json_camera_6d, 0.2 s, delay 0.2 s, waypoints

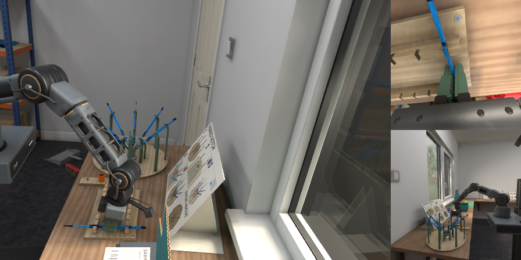R -259 293 890, -33 88 34, 12 40 -91, 3. Base. Camera 664, 13 -91 -38
{"arm": {"position": [-0.259, 0.293, 0.890], "rotation": [0.935, 0.263, 0.239, 0.121, 0.398, -0.909], "gripper": 0.003}, "base": [0.000, 0.000, 0.000]}

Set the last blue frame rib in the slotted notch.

{"arm": {"position": [-0.258, 0.286, 0.889], "rotation": [0.935, 0.262, 0.240, 0.121, 0.398, -0.909], "gripper": 0.000}, "base": [0.000, 0.000, 0.000]}
